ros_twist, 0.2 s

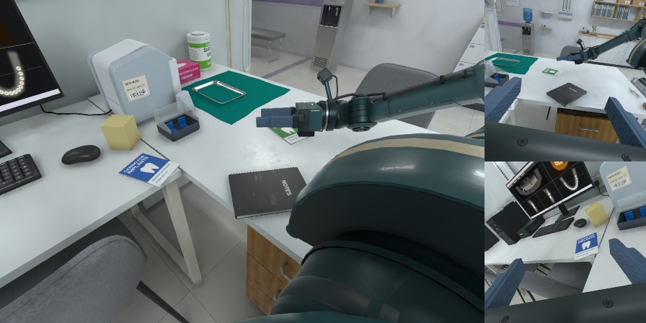R 367 -446 997, 82 56 -11, 51 -80 -32, 110. L 342 63 1098, 5 -100 -7, -99 -4 -11, 110. Camera 87 -63 1258, 52 -57 -64, -74 -67 0

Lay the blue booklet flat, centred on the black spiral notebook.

right_twist: {linear: {x: 0.231, y: 0.001, z: -0.004}, angular: {x: -0.11, y: 0.06, z: -0.01}}
right_gripper: {position: 0.110}
left_twist: {linear: {x: 0.000, y: 0.000, z: 0.000}, angular: {x: 0.00, y: 0.00, z: 0.00}}
left_gripper: {position: 0.110}
